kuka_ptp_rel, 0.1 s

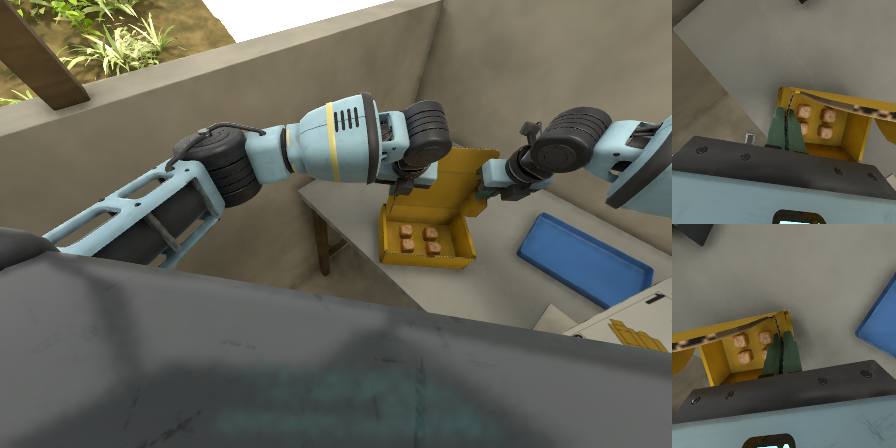R joints 115 52 -108 104 78 -65 50, 539 -274 187, 32 3 -95, 10 -99 0, 2. L joints 94 0 -81 80 58 -93 77, 521 -68 187, 33 1 -94, 1 -100 -1, 2. Torso joints 480. Base. Camera 131 12 590, 55 9 -83, 16 -99 0

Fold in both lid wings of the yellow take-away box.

R: PTP_REL {A1 -1.10, A2 2.46, A3 -0.74, A4 5.21, A5 -8.38, A6 1.68, A7 6.36}
R: GRIP(0.4)
L: PTP_REL {A1 -0.54, A2 0.48, A3 -2.43, A4 4.56, A5 -4.91, A6 -0.49, A7 5.05}
L: GRIP(0.7)
